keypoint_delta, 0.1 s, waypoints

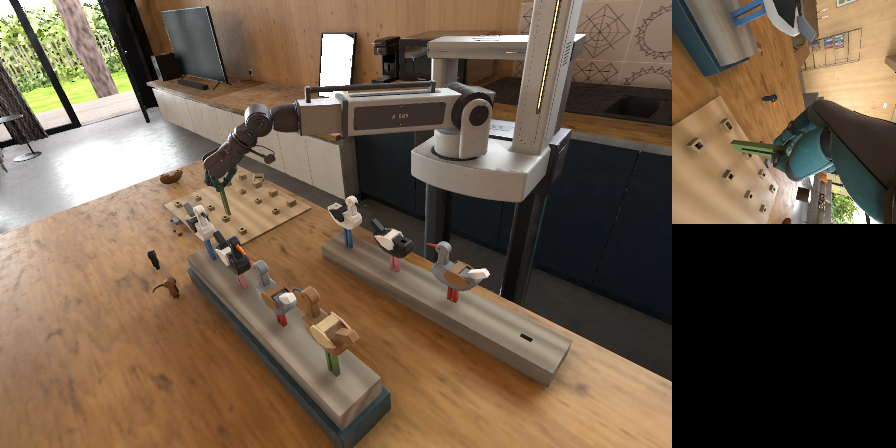R -383 441 937, -40 81 43, -73 1 -68, 5, tips 15 36 122, 23 57 122, 6 55 123, -8 29 68, -17 31 60. Base. Camera 1541, -6 54 84, 99 11 0

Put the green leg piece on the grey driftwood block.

R541493465497500496504499504t501508497i500498499m500495498r500500498l501500501 B500500500
